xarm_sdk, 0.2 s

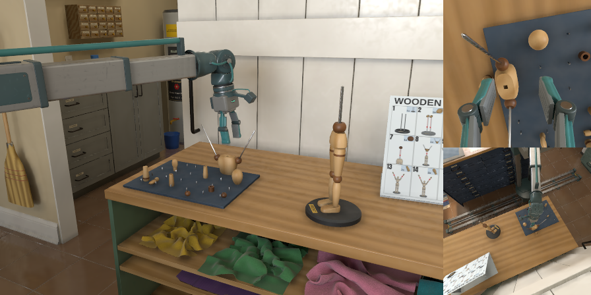R 806 -366 146, 5 -13 -99, -99 12 -6, 49. Base. Camera -230 -880 474, 84 45 -30, 46 -89 -2
arm.set_servo_cartesian([805.9, -366.1, 145.7, -176.3, -7.2, -97.5])
arm.set_gripper_position(433)
base.move(0.0, 0.0, 0.0)

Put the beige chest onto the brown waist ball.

arm.set_servo_cartesian([832.3, -340.8, 120.7, -179.6, -8.8, -90.5])
base.move(0.0, -0.1, 0.0)
